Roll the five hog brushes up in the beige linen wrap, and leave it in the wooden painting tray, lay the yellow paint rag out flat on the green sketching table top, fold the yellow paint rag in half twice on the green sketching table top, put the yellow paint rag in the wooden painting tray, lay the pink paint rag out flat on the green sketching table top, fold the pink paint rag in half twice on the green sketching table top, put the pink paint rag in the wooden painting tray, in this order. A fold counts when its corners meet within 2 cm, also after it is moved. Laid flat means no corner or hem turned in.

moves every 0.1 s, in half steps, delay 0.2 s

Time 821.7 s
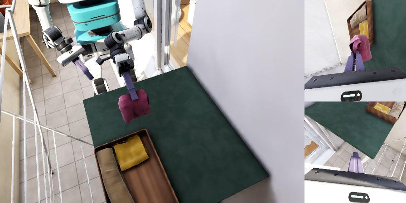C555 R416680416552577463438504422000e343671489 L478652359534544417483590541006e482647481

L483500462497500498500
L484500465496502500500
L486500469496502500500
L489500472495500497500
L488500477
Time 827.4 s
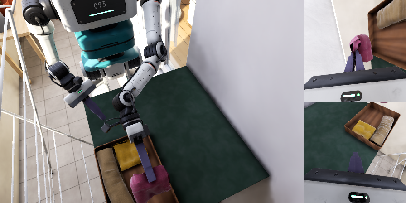C555 R440680356552577463438505422000e368671429 L496652284535538414485593534006e500635411

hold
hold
Le515488495
Le524480491
L500500500e524478491
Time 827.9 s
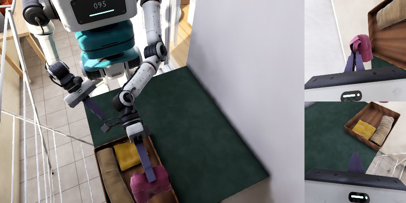C555 R440680356552577463438505422000e368671429 L496652284535538414485593534006e500635411

Le522478490
L499506497e516480493
L501516494e503488495
L502522489498500499500e493494496
L501526487497502498500
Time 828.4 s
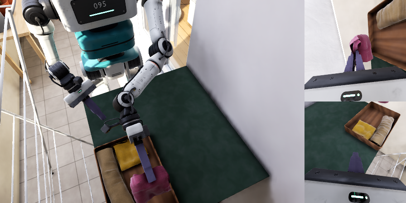C555 R440680356552577463438505422000e368671429 L496653283535537414485593534006e506629409

L503528488497500498500
L502528489497500498500
L501526491
L500526493
L499524495502500501500
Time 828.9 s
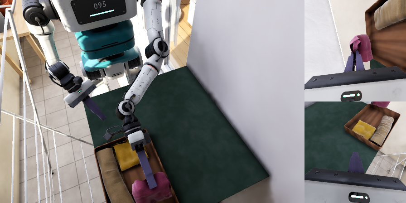C555 R440680356552577463438505422000e368671429 L497660280536534413487594532006e502629408

L500522496
L500520496502500501500
L502518497
L500516500502500501500
L498514503503500502500
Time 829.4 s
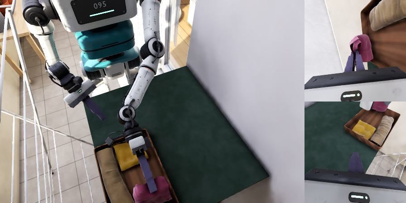C555 R440680356552577463438505422000e368671429 L497667279536535414486594533006e497628407

L498512508
L497510512503500502500
L495510516
L494508518503500499500
L494508518503500499500
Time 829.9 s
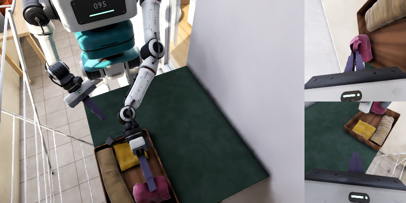C555 R440680356552577463438505422000e368671429 L496670281535538415485592535006e497629408

L493510519503500502500
L493512519505500503500
L493512519505500503500
L492512521506500501500
L494514522508500502500
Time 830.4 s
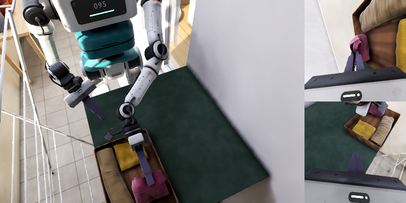C555 R440680356552577463438505422000e368671429 L494673286534542416484591539006e501634410

L491516523508500502500
L491516523508500502500
L493512519507500504500
L495510516507500504500
L496508511505500503500
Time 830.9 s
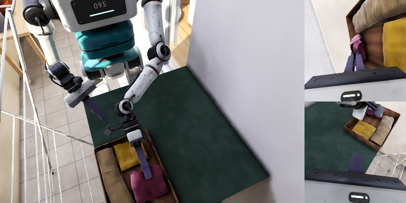C555 R440680356552577463438505422000e368671429 L492677292533548419482588545006e504637413

hold
L500500500502500501500
L500500500
hold
hold
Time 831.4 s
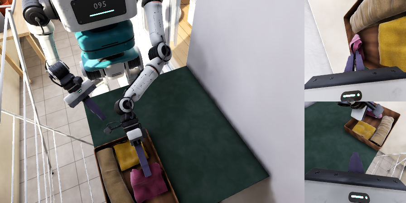C555 R440680356552577463438505422000e368671429 L492678294532552421480586548006e505638414

L499506506503500499500
L497510512506500501500
L497514517507500504500
L499516518507500504500
L497516517508500502500
L496514514508500502500
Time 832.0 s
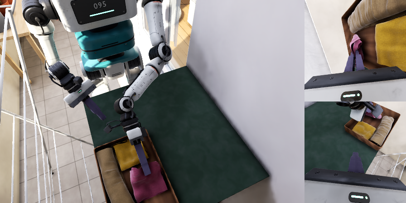C555 R440680356552577463438505422000e368671429 L491680296532555422479584551006e506639414

L496514511508500502500
L498514508505500503500
L498514508505500503500
L499512506506500501500
L500510504506500501500
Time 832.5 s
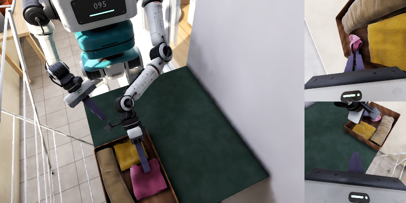C555 R440680356552577463438505422000e368671429 L490684300530560426477580556006e506640415

L498510503505500503500
L498512503505500503500
L496512502
L494510499502500501500
L494510499
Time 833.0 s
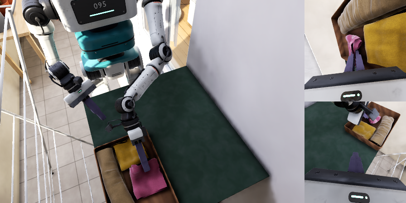C555 R440680356552577463438505422000e368671429 L490687301529564429476577559006e506640415

L494508499502500501500
L491508499503500502500
L490508497
L492506498503500499500
hold
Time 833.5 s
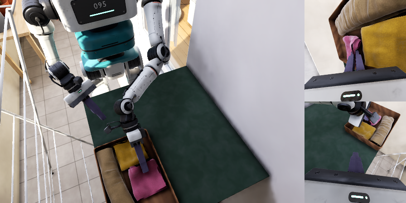C555 R440680356552577463438505422000e368671429 L488690301528566430475575561006e503640414

L500502500
hold
hold
L500498500499500502510
L501496498500500500506
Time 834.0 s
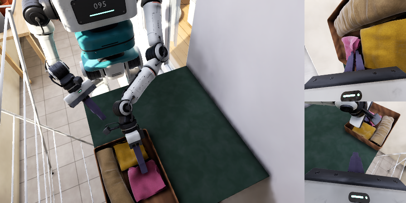C555 R440680356552577463438505422000e368671429 L487691300528567431475574562006e502639414

L502496497
L500496496500500500512
L499496497
L501496498
hold
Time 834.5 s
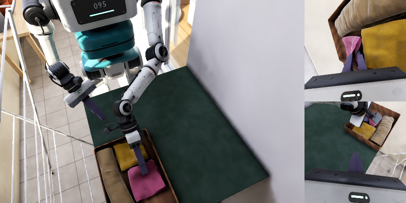C555 R440680356552577463438505422000e368671429 L487690300528567431475574562015e502639413

hold
L499500502
L498498503
L498498508
L497496510500500500503
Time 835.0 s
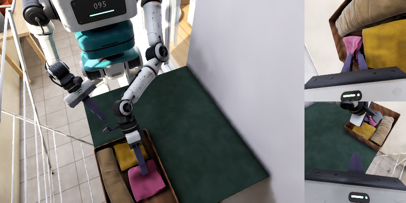C555 R440680356552577463438505422000e368671429 L487689300528567431475575562018e502639413

L496496511
L496496511
L497496510
L498496508
L497494510
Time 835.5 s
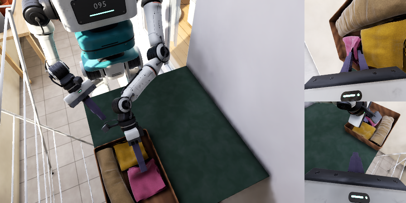C555 R440680356552577463438505422000e368671429 L486688302528567431475575562021e503640415

L497494510
L497492510
L497492510e509496501
L497488510502500501500
L497484510
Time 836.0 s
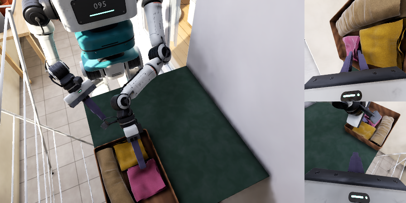C555 R440680356552577463438505422000e368671429 L485687305528567431475575562021e505641416

L494482510
L496480511502500501500
L497478510
L497476510502500501505
L497472510503500499500
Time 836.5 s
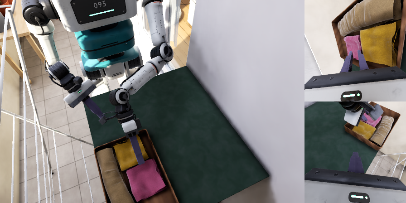C555 R440680356552577463438505422000e368671429 L484682308528568432474574563021e507641416

L499470509504498500509
L500472507505498503500
L499476506503500502500
L500486504
hold
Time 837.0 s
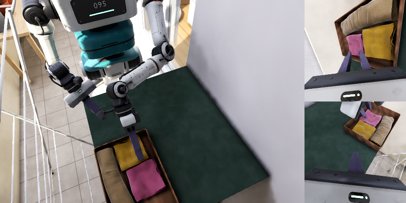C555 R440680356552577463438505422000e368671429 L483675310527570434473571565030e509639415

L500500500
hold
R500500500500500500526 L500498500500500500520
R500498500 L501490503498500499500
R502496501500500500540 L503478507494500499539
R503492499500500500540 L503472511492500498500
R503492499500500500540 L505468512493500496540
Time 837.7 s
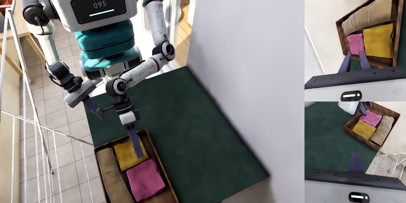C555 R440680356552577463438505422008e368671429 L483672311527570434473571565030e509638415

R503492499500500500529 L505466512493500496530
R502492501500500500534 L502464513493500496531
R502492501 L502466513492500498500
R503494499500500500530 L503466511492500498519
R503494499 L503472511493500496500
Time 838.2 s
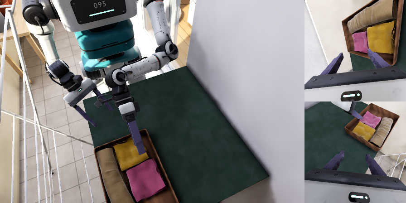C555 R441678355552577463438504422098e369671427 L484663314529564429476577559109e513639416

L502476508493500496500
R500498500 L502486504
hold
hold
hold
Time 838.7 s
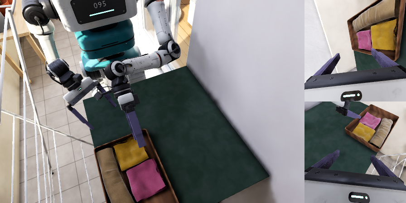C555 R441676355552577463438504422128e370671426 L485656317530559425478581555128e515639417

hold
hold
R499500502
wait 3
B496500500
B487500500
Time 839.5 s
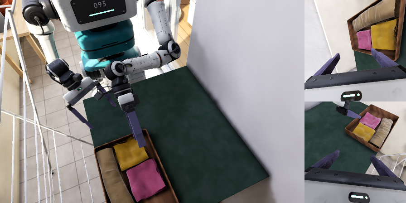C555 R441676356552577463438504422128e370671426 L485656317530559425478581555128e515639417

B473500500
B460500500
B450500500
B443500500
B439500500
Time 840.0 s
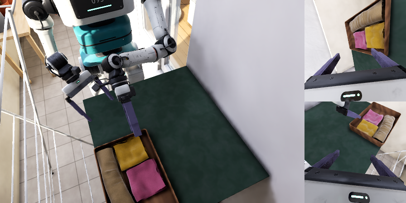C555 R436676368552577463438505422128e366671436 L480656329530559425478581555128e511639427

B440500500
B444500500
R501500498 B450500500
B460500500
B473500500
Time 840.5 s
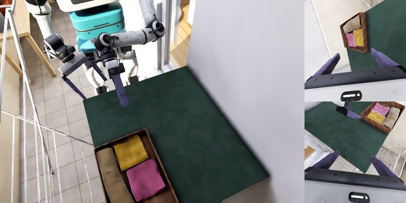C555 R424676398552577463438504422128e353671466 L468656359530559425478581555128e499639457

B487500500
hold
hold
hold
hold
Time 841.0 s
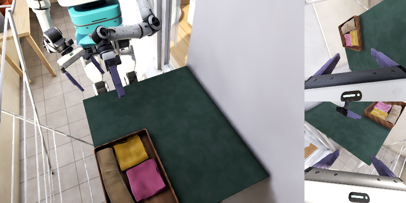C555 R420676407552577463438504422128e348671478 L464656368530559425478581555128e494639469

hold
hold
hold
hold
hold
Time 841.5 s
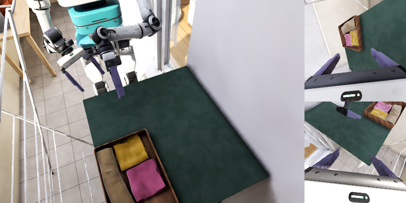C555 R420676407552577463438504422128e349671477 L464656368530559425478581555128e494639469

hold
hold
hold
hold
hold
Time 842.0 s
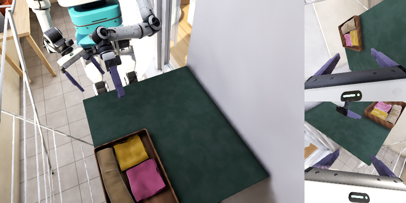C555 R420676407552577463438504422128e349671477 L464656368530559425478581555128e494639469

done
